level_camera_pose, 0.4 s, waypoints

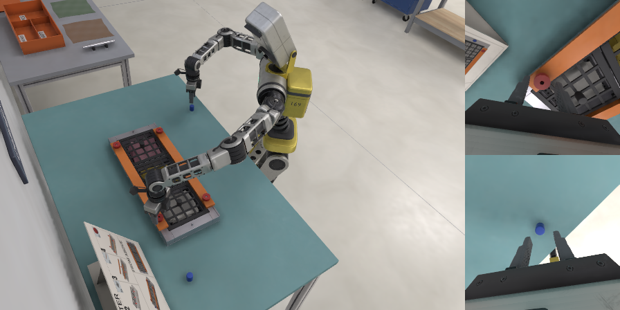R -99 1190 1506, 0 100 0, 11 0 99, 44. L -169 1178 764, 0 100 0, 36 0 93, 50. Base. Camera 1267, 7 73 68, 100 -9 0
R475797627500600500511500599044 L458795441500600500536500593050 B500500500

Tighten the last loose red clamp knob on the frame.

L458798441501600500495500600050
